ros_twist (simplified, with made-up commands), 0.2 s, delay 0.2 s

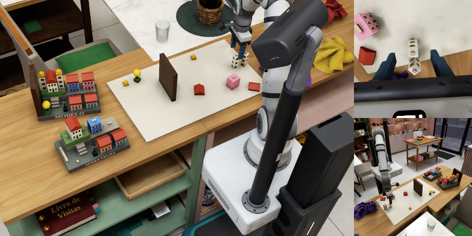R 550 -215 105, 0 0 -100, 98 -18 0, 64. Base. Camera -591 812 1437, 54 -36 -76, -50 -86 5

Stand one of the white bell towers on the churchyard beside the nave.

twist: {linear: {x: -0.001, y: 0.001, z: -0.061}, angular: {x: 0.00, y: 0.00, z: 0.00}}
gripper: {position: 0.039}
cmd_vel: {linear: {x: 0.000, y: 0.000}, angular: {z: 0.00}}
